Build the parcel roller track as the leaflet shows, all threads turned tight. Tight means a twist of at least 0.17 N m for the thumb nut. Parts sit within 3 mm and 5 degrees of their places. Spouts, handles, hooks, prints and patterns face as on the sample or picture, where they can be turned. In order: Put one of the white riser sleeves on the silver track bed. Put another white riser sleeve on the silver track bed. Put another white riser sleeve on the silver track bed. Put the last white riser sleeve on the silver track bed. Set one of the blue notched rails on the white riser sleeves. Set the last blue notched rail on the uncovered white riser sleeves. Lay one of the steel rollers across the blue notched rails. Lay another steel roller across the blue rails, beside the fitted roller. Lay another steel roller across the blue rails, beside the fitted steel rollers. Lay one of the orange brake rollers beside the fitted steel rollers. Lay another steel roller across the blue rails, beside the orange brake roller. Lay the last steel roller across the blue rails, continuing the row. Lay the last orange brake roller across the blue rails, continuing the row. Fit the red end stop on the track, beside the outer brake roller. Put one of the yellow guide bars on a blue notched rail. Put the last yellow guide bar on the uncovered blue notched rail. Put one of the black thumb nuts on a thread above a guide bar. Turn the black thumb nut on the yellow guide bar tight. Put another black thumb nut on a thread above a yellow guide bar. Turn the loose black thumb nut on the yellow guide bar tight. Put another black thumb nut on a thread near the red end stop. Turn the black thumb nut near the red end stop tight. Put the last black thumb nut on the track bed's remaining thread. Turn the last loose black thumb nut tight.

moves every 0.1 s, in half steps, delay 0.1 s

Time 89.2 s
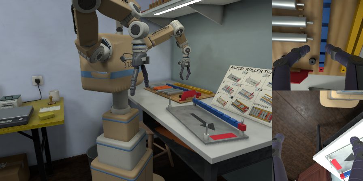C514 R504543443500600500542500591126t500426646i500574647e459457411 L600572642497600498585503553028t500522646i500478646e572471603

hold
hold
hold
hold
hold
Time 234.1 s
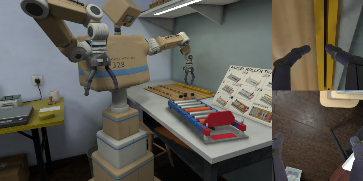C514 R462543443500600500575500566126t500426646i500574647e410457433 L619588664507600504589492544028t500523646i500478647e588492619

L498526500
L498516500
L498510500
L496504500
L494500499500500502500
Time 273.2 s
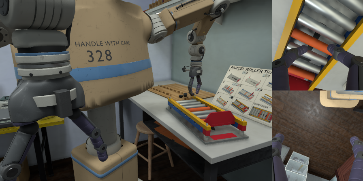C514 R472543308500600500566500575126t500426646i500574647e430446285 L581566505499600500571501570038t500527646i500473646e585456466

L538498541502464498500
L538496541502464498500
L538496541500464498500
L536496539500466500500
L527496532502472500500
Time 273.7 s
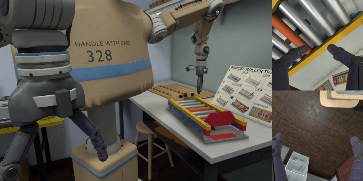C514 R472543308500600500566500575126t500426646i500574647e430446285 L592567516500600500543500590038t500527646i500473646e583458475

L520496520502480498500
hold
L500498502
L498498500500500500500
hold
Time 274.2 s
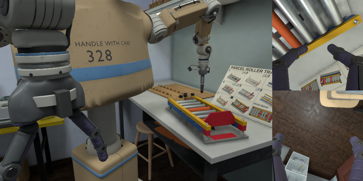C514 R471543308500600500566500575126t500426646i500574647e430446285 L596567520500600500532500595038t500527646i500473646e582459479

L496496500
hold
B499504503
B496512507
B492522512
B488530516
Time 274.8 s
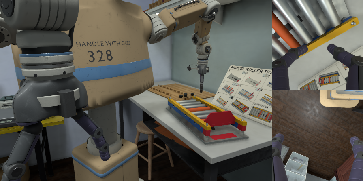C514 R473543309500600500566500575126t500426646i500574647e432446287 L596566522500600501531499595038t500527646i500473646e582459483

B485537520
B483543524
B482547526
B482548526
B481548527
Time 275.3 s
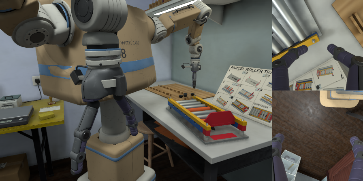C514 R488543331500600500560500580126t500426646i500574647e448446305 L593567554500600500524500597038t500527646i500473646e582459512

B482546526
B484542523
B486537520
B488531517
B491522513
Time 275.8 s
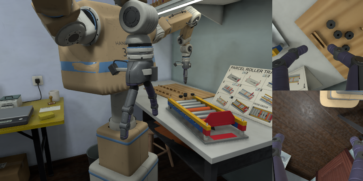C514 R503543358500600500552500585126t500426646i500574647e465446328 L588567589500600500515500599038t500527646i500473646e581459546

B495514508
hold
hold
hold
hold
